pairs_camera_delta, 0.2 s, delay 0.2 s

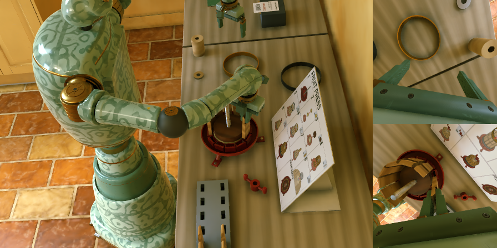R 203 -20 1731, 7 58 81, 84 41 -36, 7. L 192 -400 2128, 14 66 74, -73 -43 52, 110. Base. Camera 1489, -13 -66 -74

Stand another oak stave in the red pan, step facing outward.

R: position x=+6 y=+0 z=+24 rotation rx=+0.2 ry=-1.2 rz=-1.6 grip=-7 | L: position x=+0 y=+0 z=+0 rotation rx=-0.1 ry=+0.0 rz=+0.0 | base forward=+0 left=+0 turn_left=+0.0
